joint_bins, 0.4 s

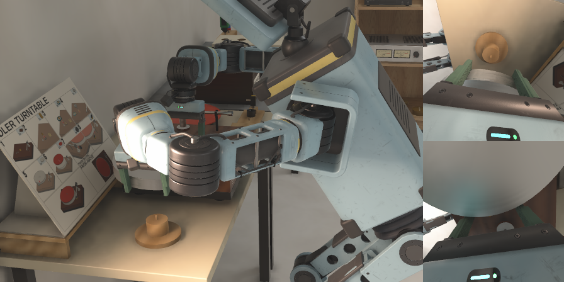R joints 118 25 -80 108 90 -89 -3, 457 -30 150, 0 18 -98, 100 -5 -1, 91. L joints 130 60 -95 114 102 -82 141, 471 257 149, -2 -19 -98, 100 -4 -1, 90. Torso joints 332. Base. Camera -40 1573 856, 23 -89 -39, -97 -23 -5

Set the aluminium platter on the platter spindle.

126 180 133 157 135 128 115 209 129 80 127 118 127 136 155 209 127 128 128 128
